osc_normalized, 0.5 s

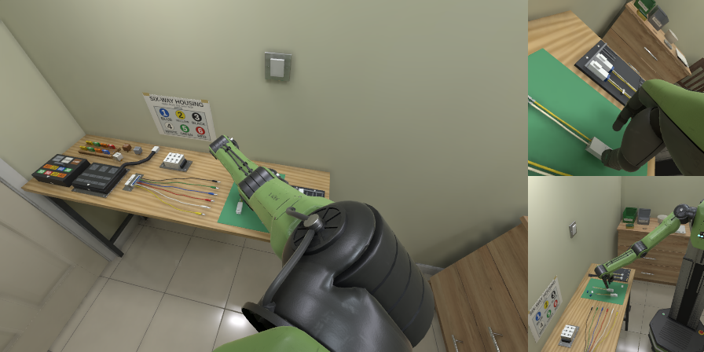R 434 -475 859, -5 13 -99, -94 -35 0, 17, tips 15 24 125, 15 69 125, 6 44 74, -10 40 66. Head -55 48. Camera 95 -64 1545, 38 -55 -74, -82 -57 0

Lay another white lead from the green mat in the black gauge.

[-0.004, -0.001, -0.222, 0.000, 0.000, 0.000, 0.63, 0.000, 0.000, 0.000, 0.000, 0.000, 0.000, 0.000, 0.000, 0.000, 0.000, 0.000, 0.000, 0.000, 0.000]
